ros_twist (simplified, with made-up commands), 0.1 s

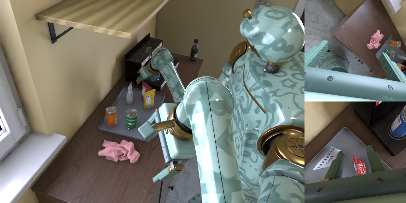R 485 -384 919, 41 -42 -81, -72 -70 0, 46. L 403 257 1159, 40 -18 -90, 29 -91 30, 110. Base. Camera 403 632 1609, 2 -78 -63, -100 -7 5

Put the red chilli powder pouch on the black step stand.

right_twist: {linear: {x: -0.053, y: 0.062, z: 0.029}, angular: {x: 0.16, y: 0.12, z: -0.01}}
right_gripper: {position: 0.046}
left_twist: {linear: {x: 0.000, y: 0.000, z: 0.000}, angular: {x: 0.00, y: 0.00, z: 0.00}}
left_gripper: {position: 0.110}
cmd_vel: {linear: {x: 0.000, y: 0.000}, angular: {z: 0.00}}
